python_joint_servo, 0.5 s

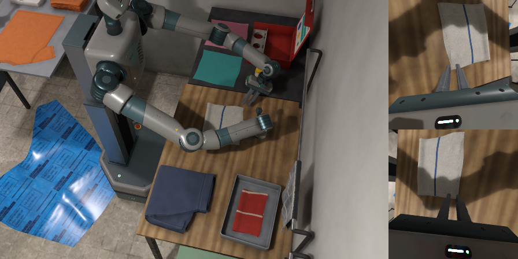R joints 67 16 -68 55 85 -99 -52, 671 -109 866, -35 20 -91, 93 1 -36, 18. L joints 67 17 -68 56 86 -99 -51, 667 116 866, -35 -21 -91, -93 0 36, 18. Torso joints 760. Base. Camera 690 -1095 2436, -14 53 -84, 97 23 -2
right.servo_j([1.176, 0.279, -1.186, 0.952, 1.489, -1.732, -0.908])
right.gripper.move(0.018)
left.servo_j([1.170, 0.303, -1.185, 0.982, 1.500, -1.730, -0.893])
left.gripper.move(0.018)
torso.move(0.760)
base.move(0.000, 0.000, 0.000)

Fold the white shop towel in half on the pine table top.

right.servo_j([1.189, 0.319, -1.199, 1.046, 1.496, -1.703, -0.863])
left.servo_j([1.184, 0.340, -1.198, 1.070, 1.506, -1.699, -0.851])
